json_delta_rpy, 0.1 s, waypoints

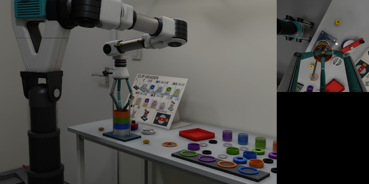R 487 -65 948, 0 0 -100, 94 -33 0, 16, tips 0 -15 200, 13 7 200, -12 7 200. Base. Camera -1041 -951 1283, 88 45 -14, 46 -89 -1

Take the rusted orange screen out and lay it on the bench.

{"arm": {"position": {"x": -0.7, "y": 0.3, "z": -19.1}, "thumb": {"thumb_x": 0.0, "thumb_y": 0.3, "thumb_z": 0.0}, "index": {"index_x": 0.1, "index_y": 0.0, "index_z": 0.0}, "middle": {"middle_x": -0.3, "middle_y": 0.1, "middle_z": 0.1}}}
